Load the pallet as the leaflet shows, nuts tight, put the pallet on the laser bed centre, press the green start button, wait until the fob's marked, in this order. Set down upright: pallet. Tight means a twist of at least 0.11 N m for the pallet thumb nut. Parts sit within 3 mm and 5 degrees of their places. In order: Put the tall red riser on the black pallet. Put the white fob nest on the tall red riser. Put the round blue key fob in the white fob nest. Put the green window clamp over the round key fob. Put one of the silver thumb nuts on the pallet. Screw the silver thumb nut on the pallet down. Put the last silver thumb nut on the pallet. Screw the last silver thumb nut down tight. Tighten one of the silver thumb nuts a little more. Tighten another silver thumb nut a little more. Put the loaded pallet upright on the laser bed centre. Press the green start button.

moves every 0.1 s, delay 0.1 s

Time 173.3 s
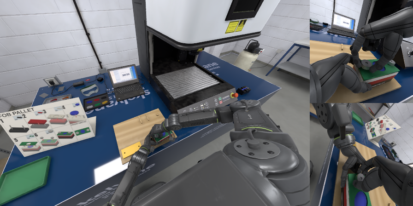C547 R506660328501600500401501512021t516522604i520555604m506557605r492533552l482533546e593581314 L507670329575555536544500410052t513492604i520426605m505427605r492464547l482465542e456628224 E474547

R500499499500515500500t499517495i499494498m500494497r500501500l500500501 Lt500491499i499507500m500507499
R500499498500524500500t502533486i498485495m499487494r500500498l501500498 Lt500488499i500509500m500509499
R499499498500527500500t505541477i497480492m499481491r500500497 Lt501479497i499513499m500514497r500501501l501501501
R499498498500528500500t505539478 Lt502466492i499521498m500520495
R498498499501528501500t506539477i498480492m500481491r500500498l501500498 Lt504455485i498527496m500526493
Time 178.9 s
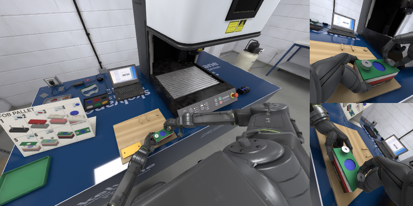C547 R527660340500600499419501559016t508526603i519554604m504556605r492534553l483533548e605576305 L507670329576555536543500410051t513491604i519426605m504427605r492464548l482466543e456628225 E474547

R500498500501529500500t510533483i499483494m501481491r500500498l500500498 Lt502470493i499518498m501518496
R500498500501529500500t509528487i499486495m502485494r500500498l500500498e496513497 Lt501479496i499513499m501514497
R499498499500529500500t508522491i497490496m502490496r500500498 Lt500485498i499511500m500511498
R499499498500523500500t504512497i498495499m500494498r500500499 Lt500489499i500508500m500509499
R498499498500514500500t501500500i500499500m499500500r500500501l500500501 Lt500491499i500507500m500508499
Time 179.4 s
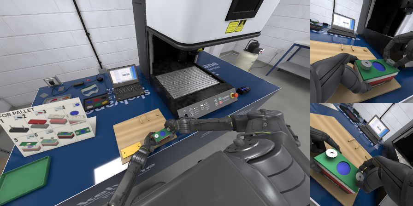C547 R527660340500600500453500588016t509525603i521554605m504553605r492533550l483533545e604582303 L507670329575555536544500410053t513492604i520426605m505427605r492464547l481465543e456628225 E474547

Rt502500500i501500500m499501500 Lt500486499i500510500m500511499
Rt502500500i500502500m499501500 Lt501476496i499515499m500515497r500500501l501500501
Rt502500500i500503500m499502500 Lt503463491i499522498m500521495
Rt502499500i500503500m499503500 Lt504455485i498527496m500526493
Rt503495500i499504500m500505500r500500502l500500501 Lt504455484
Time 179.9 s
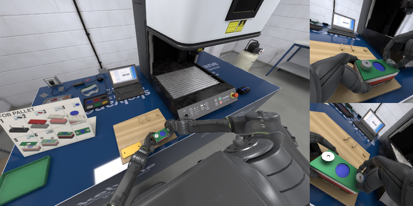C547 R527660340500600500460500592021t508522604i521556605m502556605r492533551l482533546e603584302 L507670329575555536544500410052t513492604i520427605m505427605r492464548l482465543e456628225 E474547

R500499498t504495500i499502500m502503500 Lt503457485i498525496m500525493r500500499l500500499
Rt503497500l500500501 Lt503462489i499521498m499521495
Rt501500500m502500500r500500502l500500501 Lt502470493i499517498m499518496
Rl500500501 Lt501478496i499513499m500514497
Rm501500500l500500501 Lt500484498i499510500m500511498
Rr500500501l500500501 Lt500488499i499508500m501509499
Ri499501500l501500501 Lt500490499i500507500m500508499
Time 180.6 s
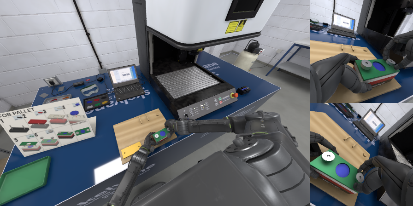C547 R527660340500600500460500592028t512518604i521559605m505559605r492533554l482533548e604584302 L507670329575555536544500410053t513492604i520426605m505427605r492464547l482465542e456628225 E474547

Rr500501501l501500501 Lt500486499i500510500m500510499
Rl500500501 Lt501476496i499515499m500515497r500500501l500500501
R500499498500490500500i500501500m500501500l500500501 Lt503461489i498523497m500522494
R500498498500474500500 Lt504454484i498527496m499526493
R500498498500460500500 Lr499500500
R500498498500453500500 Lt504458486i499525496m499524493
R500499499500453501500t501500500 Lt503464490i499521498m501521495r500500499l500500499
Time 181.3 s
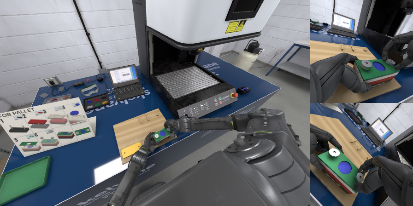C547 R527660340501600499438501578029t512518604i520561605m505560605r492534555l482533550e605580303 L507670329575555536544500410051t513491604i520427605m504427605r492464548l482465543e456628225 E474547

R499498500500457502500t501511498i500495499m500495499r500500499l500500499 Lt502472494i499517499m501517497
R500498501500463502500t500501500i500498500m500498500r499500500l500500501e490481520 Lt501480497i499512500m501513498r500499499
R499498501501475501500t500503501i500496501m500496501 Lt500486499i499509500m500510499
R499498500501491501500t500496501i500497500m500501500l500500501 Lt499490499i499507500m500508499
R499499498500507500500i500496500m500501500 Li499508500
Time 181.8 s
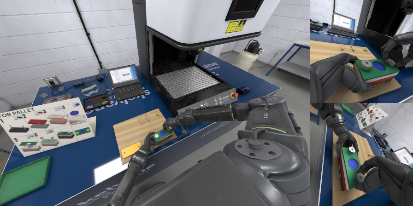C547 R527660340500600500404500528024t513522604i520558605m505558605r491534555l482532550e603571310 L507670329575555536544500410053t513492604i520426606m505427605r491464547l481465542e456628224 E474547

R499499497500518500500t501515496i499493498m500493497r500500499l500500499 Lt500482498i499512500m500512498r500501501l501500501
R500499497500525500500t503531488i498486495m499485494r500500497l501500498 Lt502469494i499518499m500518496
R500499498500527500500t505540479i497480492m499480491 Lt504456485i499526496m500525493
R499498499500528500500i497481491l501501498 Lt504454483i498527495m500526492
R499498500501529500500t506534483i497481493r500500498l501500498 Li498527495
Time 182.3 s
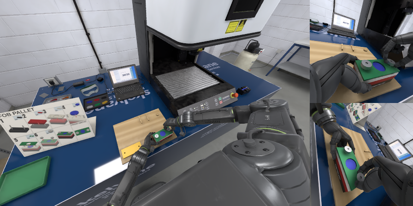C547 R527660340500600499413501550017t512525603i520554605m504556604r491534553l482533549e605574307 L507670329575555536544500410052t513491604i520427606m505427605r491464548l482465543e456628224 E474547

R499498500501529500500t507529486i498483494m501483493r500500498 Lt503457485i498526496m499525493r500499499
R500498500501529500500i499484494r500500498l500500498 Lt502463489i499522497m499522494l500500499
R501498500501529500500t510529487i499487495m501485494r500500498l500500498 Lt501471493i499517498m499518496
R501499500501528500500t510524491i499490496m500487495r500500498e494513499 Lt501479496i499513499m500513497
R501499500501522500500t510517494i499493497m499490496r500501498l500501498 Lt500485498i499510499m500511498
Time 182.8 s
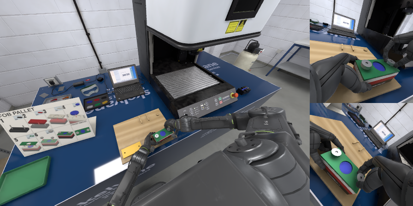C547 R527660340500600500443500582016t507525603i520553605m505556605r491534551l482533546e605580304 L507670329575555537544500410052t513491605i520426606m505427605r492464547l482465543e456628225 E474547

Rt510512496i499495498m499492497r500501498 Lt500489499i499508500m500509499
Rt510509498i499497499m499494498r500501498 Lt500490499i500507500m500508499
Rt510511498i498496499m499493498l500501499 Lt500487499i500509500m500510499
Rt509518495i498492498m499491497r500501499 Lt501478497i499514499m500514497r500501501l500500501
Rt508523492i498489497m500489496 Lt502465491i499521498m500520495
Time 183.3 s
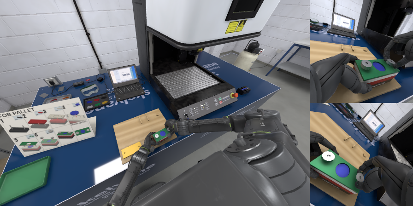C547 R527660341500600501459499591019t511523604i521554605m505555605r492535548l482534544e604583304 L507670329575555536543500410053t513493604i520426605m505427605r492464547l482465542e456628225 E474547

R499499497499499500500t503510497i499495498m500496498 Lt504454484i498527496m499526492
R498499497500497500500t499499500i500500499m501502501r500499500l500499501 Lt504455485i498526496
R498499497500495500500t499498500i500501500m500503500 Lt503458486i498525496m500524493r500499499
R499499498500492500500t500498500i500501500m500503500 Lt503462489i499521498m501521495l500500499
R500499498500477500500t501497500i500502500m500502500 Lt501471494i499517499m501517497
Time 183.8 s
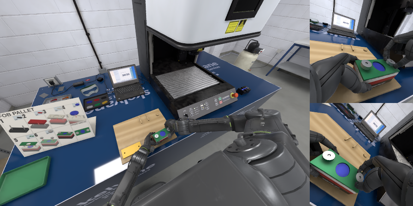C547 R527660340500600500456500590021t510522604i521556605m505556605r492535548l481534544e603582304 L507670329576555536543500410051t513491604i519427605m504428605r492464548l481465543e456628224 E474547

R500499498499457499500t501499500i500501500m500501500 Lt500479497i499512500m500513498
R500499498500449500500t501499500r500500501 Lt500485499i499510500m500511499
R500498499500454501500r500500502l501500501 Lt500489499i500508500m500509499
R500498499500461502500 Lt500489499
R500498500500466501500t502502500i499500500m500499500r500499507l501499506e489481520 Lt500481498i499512500m500512498l501500501
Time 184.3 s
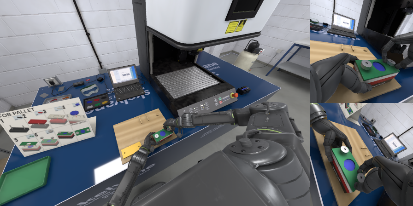C547 R527660340501600499415501553025t511520604i521557605m505558605r492534549l482534544e605575307 L507670329575555536544500410053t513492605i520426605m505427605r492464547l481465542e456628225 E474547

R500498500501478501500 Lt502468493i499519498m500519496r500501501
R499498500501493501500t502515497i498494499m500493498r500500503l500500503 Lt504454484i498527495m499526492
R499499498500508500500t503529489i498486496m500486495r500501498l500501499 Lt504454483
R499499497499519500500t505540478i498479492m499481491r500500497 Lt504455484i498526496r500500499
R499499498500525500500m499482491r500500498l501500498 Lt503458487i498523497m500523494
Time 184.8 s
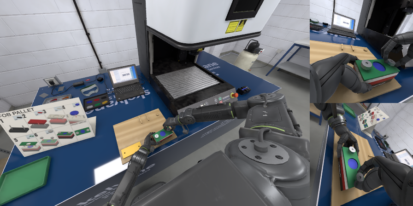C547 R527660340500600500404500529018t513524604i519555605m505555604r492534554l482533549e603570311 L507670329575555536544500410051t513491605i520427605m504428605r492464548l482465543e456628224 E474547

R499499498500528500500t507539478i497480492m500480491r500500498l501500498 Lt502466491i499519498m501519495r500499499l500500499
R498498499501529500500t508536480i495482493m501482491r500500498 Lt501475495i499515499m501515497
R498498499501529500500t508531485i494485495m503486494r500500498l500500498 Lt500483498i499511500m501511498
R497498499501529501500t509524490i494488496m505492497r500500498l500500498 Lt499488499i499508500m501509499
R498498499501528501500t510516495i495491497m505494498r500500498 Lt499490499i500507500m501508499
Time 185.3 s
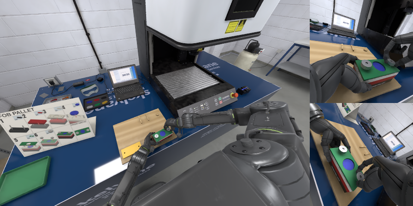C547 R527660340500600499424501565013t508527603i523553605m500552604r492534551l483533546e605575306 L507670329575555536544500410052t513492604i520426605m505427605r492464547l482465543e455628224 E474547

R498499499501529500500t511511497i496493498m502495498r500501498l500500498 Lt499487499i500510500m501510499
R498499498500528500500t511508498i497495498m501498499e493513501 Lt501477496i499514499m500514497r500500501l500500501
R498498497500521500500t510506499i498497499m500499500l500501499 Lt502462490i498522497m500521495
Rt509504500i498498500m500499500r499501499 Lt504454484i498526496m499525493
R499499498t508509498i498496499m500497499r499501500
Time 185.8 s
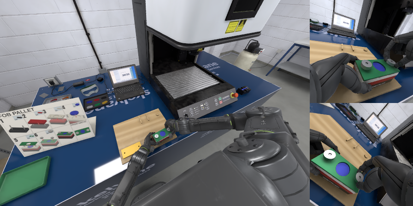C547 R527660340499600500456500590018t509524604i521554605m505555605r492535548l482534544e603581305 L507670329575555536544500410052t513492604i520427605m506427605r492464548l482465543e455628224 E474547

Rt507515496i498493498m500494497 Lt503457485i498525496m499524493r499500499
Rt507519494i498491497m500492497 Lt502462489i499521497m500521494l500500499
Rt506517494i499492497m500493497r500501500 Lt501470493i499517498m501517496
R500499499500499500500t502507498i500497499m500497499r500500499 Lt500480497i500512500m501513498
R500499499500497500500t500499500i500501500m500501500r500499500 Lt500488499i499508500m501509499
R499499499501495500500t500498500r500499500 Lt499491499i499507500m500507499
